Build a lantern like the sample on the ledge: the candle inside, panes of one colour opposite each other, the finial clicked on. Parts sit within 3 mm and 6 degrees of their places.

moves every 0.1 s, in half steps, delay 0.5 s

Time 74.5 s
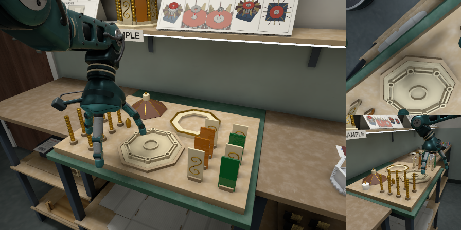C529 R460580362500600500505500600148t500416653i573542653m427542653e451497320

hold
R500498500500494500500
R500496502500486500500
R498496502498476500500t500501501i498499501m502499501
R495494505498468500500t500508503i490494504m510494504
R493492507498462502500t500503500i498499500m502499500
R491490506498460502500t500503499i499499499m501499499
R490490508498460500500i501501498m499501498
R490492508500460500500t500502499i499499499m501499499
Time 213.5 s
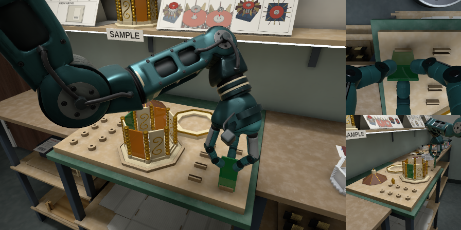C529 R531581343500600500440500580022t500481652i517510652m484509652e464530323

Rt500504500i496498500m504498500
Rt500504500
Rt500504500i496498500m504498500
Rt500504500i496498500m504498500
Rt500504500i496498500m504498500
Rt500504500i496497500m504497500
Rt500499500i495497500m500500499
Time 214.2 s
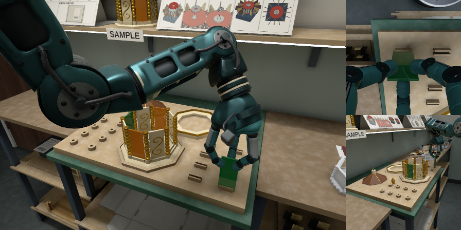C529 R531581343500600500440500580018t500483652i515509652m485509652e464530323

Rt500499500i495497499m500500499
Ri494496499
Rt500504499i495497497m506496498
Rt500507497i492496495m511494495
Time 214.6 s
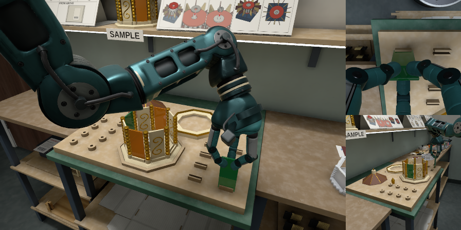C529 R531581343500600500440500580009t500488652i511506653m489506653e464530323

Rt500507497i492496494
hold
R500498500
R500486500
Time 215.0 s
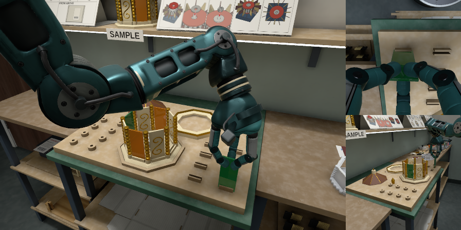C529 R531581343500600500440500580007t500488653i508504653m488507653e464530323

R500472500
R500466502500492498500
R495466505500484500500
R488474512502474500500
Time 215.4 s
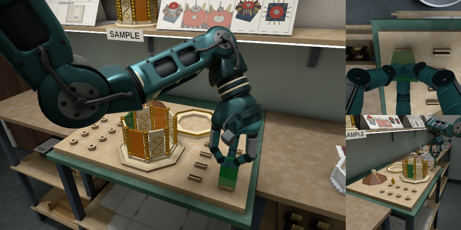C529 R531581343500600500440500580003t500491652i507504652m489506653e464530323

R480482521502466500500
R475490528502460500500
R474494530502460500500
R474496530502460500500
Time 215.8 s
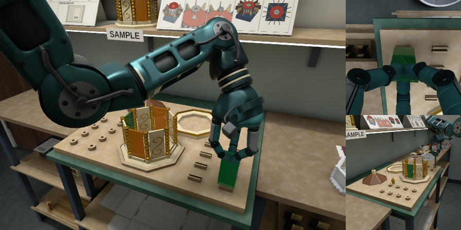C529 R531577343500600500438500579003t500491652i506504652m489506653e464530323

R476496530502462498500
R476498530502462500500
R475498528502460500500
R475498528502460500500
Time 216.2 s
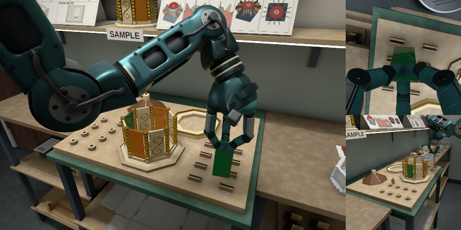C529 R527572347500600501422500563003t500491652i506504652m489506653e460531322

R475500528502460500500
R476500530502462500500
R474500530502462500500
R474498530504462501500
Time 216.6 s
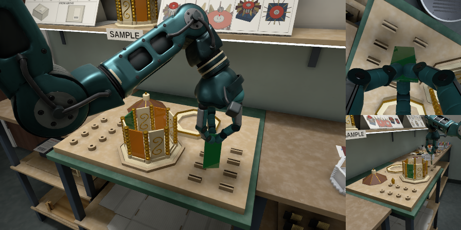C529 R522572354500600502408499539003t500491652i506504652m489506653e456533321

R475500528504460503500
R475500528502460502500
R474500530502460502500
R474502532502460500500
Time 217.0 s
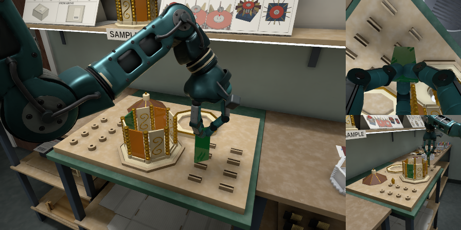C529 R517572360499600502401499511003t500491652i506504652m489506653e452533319

R472502532502462500500
R470504529502462502500
R470508529502462502500
R476512522502468502500
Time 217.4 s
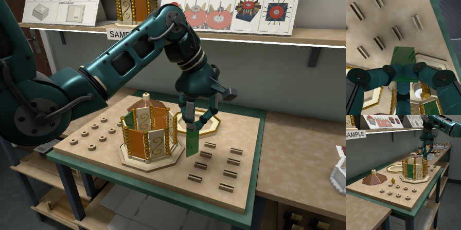C529 R512572366497600503402498482003t500491652i506504652m489506653e450534318

R481514515502476500500
R489510506
R496504501500496500500
hold
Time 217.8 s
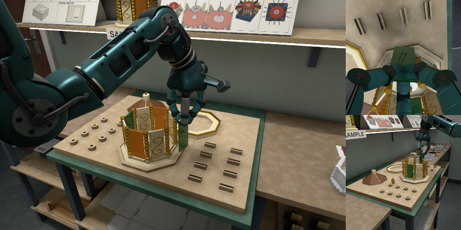C529 R506572372496600503411497455003t500491652i506504652m489506653e449534317

hold
R494500501504496501500
R487502504508492503500
R485504505
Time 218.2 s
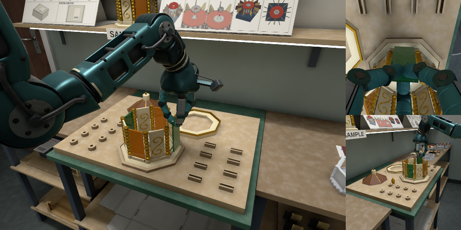C529 R502575376495600503420497440003t500491652i506504652m489506653e448534317

R487504506504498501500
R489504502
R496502501500500500500
R500500500
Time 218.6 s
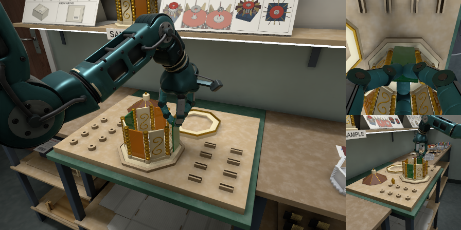C529 R502575376494600503421498439003t500491652i506504652m489506653e448534316

hold
hold
R500506498
R500514498
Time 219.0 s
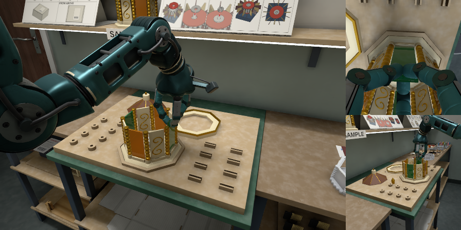C529 R499575377493600506422499437003t500491652i506504652m489506653e446534315

R500516500
R500514502
hold
hold
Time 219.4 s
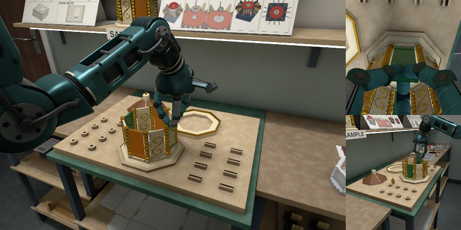C529 R499575377493600506422499437003t500491652i506504652m489506653e446534315

hold
Ri493496496
Rt500502499i497498497m507496496
Rt500496500i503502499m501500498
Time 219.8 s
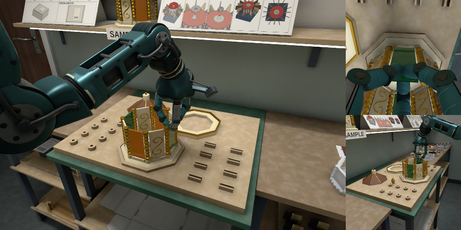C529 R499578377493600506422498437003t500491652i506504652m489506653e446534314

Rt500493501i507504501m497502500
Rt500493501i508504501m496502500
Rt500494501i507504501
Rt500498500i503502500
hold
Ri499500500
hold
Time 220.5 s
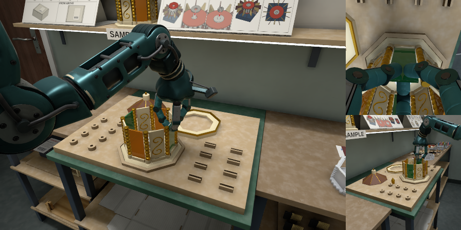C529 R499579377493600506422499437008t500488652i509505651m488507652e446534314

hold
R500486500
R500472500
R501464504
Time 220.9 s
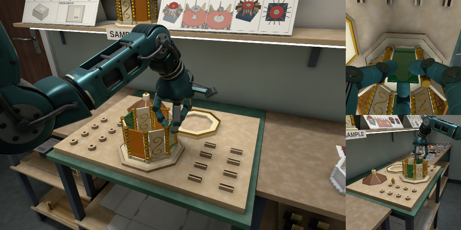C529 R499579377493600506422498437018t500483652i515509652m485508653e446534314

R504464511t500497500i503502500m497502500
R511472530500500502500t500492500i508505500m492504500
R519484552t500498500i503502500m498501500
R525496574498502502500t500495500i505503500m495503500
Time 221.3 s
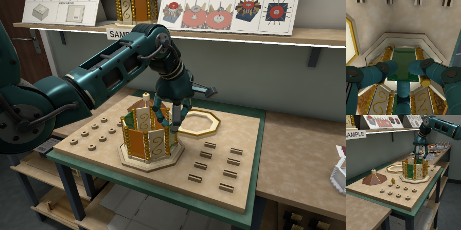C529 R499578377493600506422498437018t500483652i514508652m485509653e446534314

R533506589
R536522592498502498500t500491500i507504500m493504500
R539536586497502495500t500498500i502501500m498501500
R539550580497502493500t500494500i505503500m495503500
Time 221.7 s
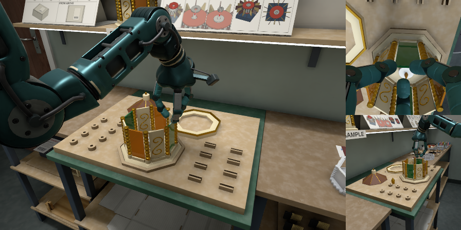C529 R500571380493600506422499437024t500479652i517510652m483510653e449534318

R540556574497502491500t500491500i509505500m491505500
R537562568497502491500t500485500i513508500m487508500
R536562561497502491500t500483500i515509500m485509500
R525554543t500483500i516509500m484509500
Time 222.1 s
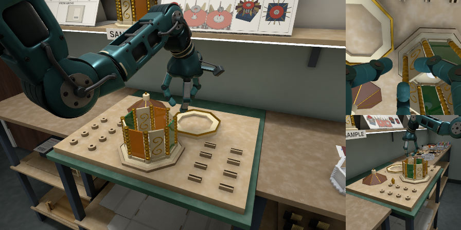C529 R506572396493600505422497438036t500474652i522513652m477513653e458530332

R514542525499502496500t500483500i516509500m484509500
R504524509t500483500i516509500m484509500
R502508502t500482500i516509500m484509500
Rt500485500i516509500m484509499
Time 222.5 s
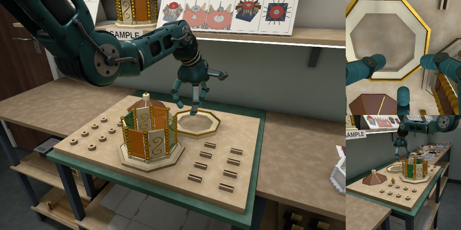C529 R515583412497600501421498439057t500463652i531518652m469518653e466522346

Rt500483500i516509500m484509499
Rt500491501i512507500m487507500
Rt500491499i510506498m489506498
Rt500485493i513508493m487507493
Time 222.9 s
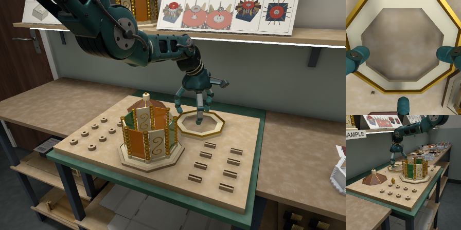C529 R518592419499600499420499440101t500441653i551529653m449529653e470515355

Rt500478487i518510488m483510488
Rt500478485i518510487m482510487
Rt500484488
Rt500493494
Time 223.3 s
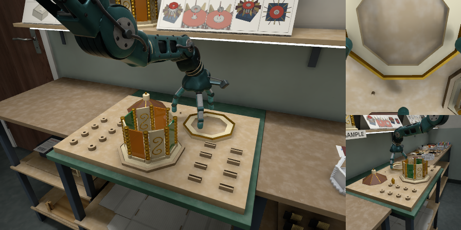C529 R518592418500600500420500440146t500420653i571541653m429541653e470515355

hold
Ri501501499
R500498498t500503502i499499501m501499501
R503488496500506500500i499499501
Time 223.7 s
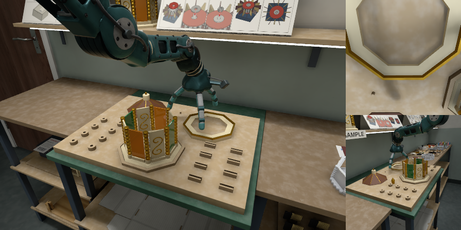C529 R518592418500600500420500440148t500398641i588551643m412551642e470515355

R507478495500514500500t500504503i498499501m502499501
R514472492500520498500t500505504i496498502m504498502
R516470489500522500500t500507505i494497503m506497503
R518468489500524500500t500510508i491495507m509495507
R520468489500526500500t500510507i490494507m510495507
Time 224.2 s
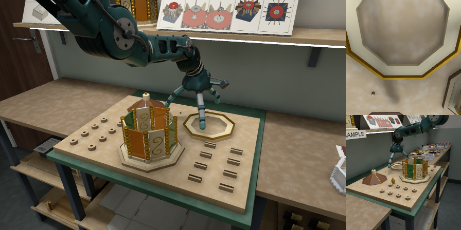C529 R518592418500600500420500440148t500392636i594554638m406554638e470515355

R520470489500528500500t500509507i490494508m510494508
R519472487500528500500t500509506i489494508m511494508
R521470487500528500500t500508505i496498503m505497503
R521472487498528500500t500502501i495497503m505497503
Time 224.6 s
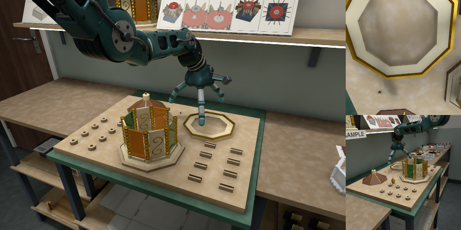C529 R521587417500600500413500451148t500398640i590552641m410552641e470516354

R518484489498524500500t500501500
R512500490500520500500t500501500
R507504495500512500500t500500499i497498501m502499501
Rt500504501i492496503m508496503
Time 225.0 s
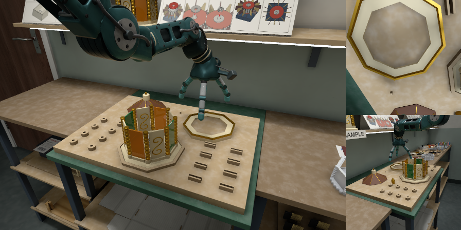C529 R525581414500600501405500469148t500410650i578545649m422545649e471515354

R500500500t500501501i500500501m501500500
Ri502501499
hold
hold
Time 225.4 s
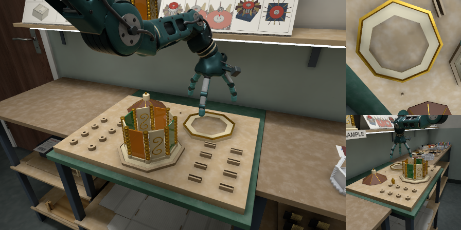C529 R528577412500600500401500486148t500414651i574543652m426543652e473513355

R500504500
R500518500e500518500
R500534500e500536500
R500548500e500546500
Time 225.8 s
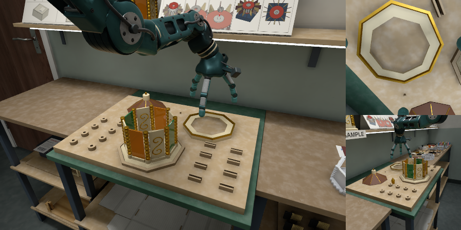C529 R529578412500600500401500488148t500416652i572541653m429541653e473513356

R500552502e500544502
R500550500e500544500
R500540500e500544500
R500522500e498536498
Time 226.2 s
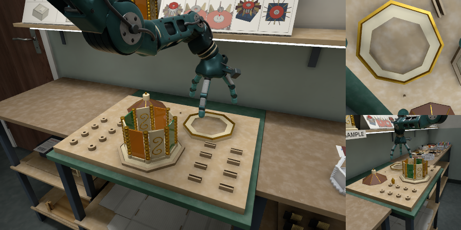C529 R529579412500600500401500488148t500415652i573542652m428542652e473514356

hold
hold
hold
hold
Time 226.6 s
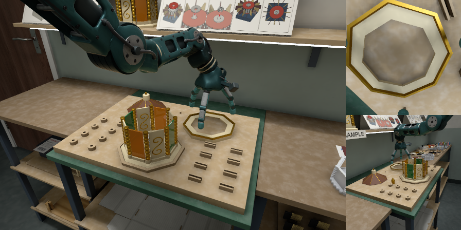C529 R529590412500600500401500488148t500415652i573542652m428542652e474523356

hold
R507500507t500495497i505503497m495503497
R512500514t500489494i510506494m490506494
Rt500484490i514508490m486508490
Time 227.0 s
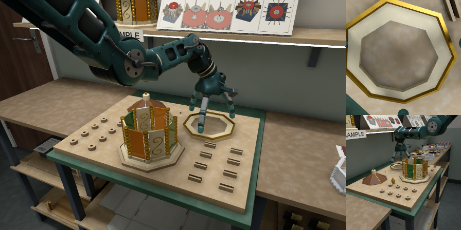C529 R529592412500600500401500488148t500415652i573542652m428542652e473528356

R503500505t500483487i516509488m484509488
Rt500486489i513508490m486508490
R500498500t500493493
Rt500497497
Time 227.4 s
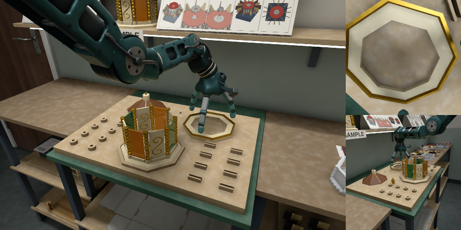C529 R529592413500600500401500488148t500413651i575543651m425543651e474527356

hold
R500502500
R500512500
R500524500
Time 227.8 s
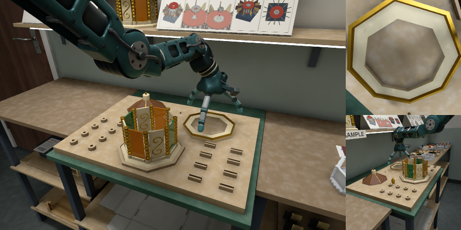C529 R530592414500600500401500488148t500393637i592553639m407553639e475525358

R500532500
R500534500
R500534500
R500528500
R500516500
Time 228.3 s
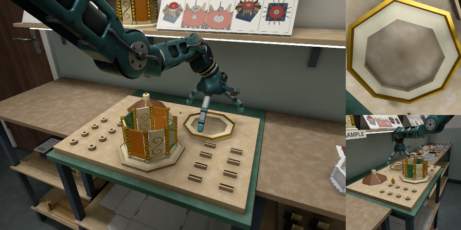C529 R530593414500600500401500488148t500391635i594554638m405555637e475525358

hold
hold
hold
Rt500503503i497498502m503498502
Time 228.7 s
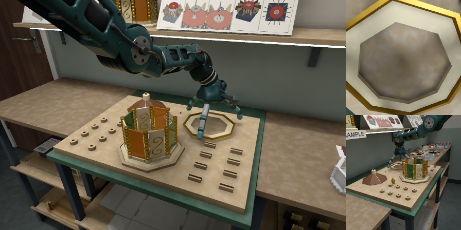C529 R530600414500600500401500488148t500391635i594554638m405555637e477523360

Rt500509507i492495505m508495505
Rt500512510i489494508m511494507
Rt500511509i490494508m510494507
Rt500510508i490494508m509495507
Rt500510506i489493508m510494508
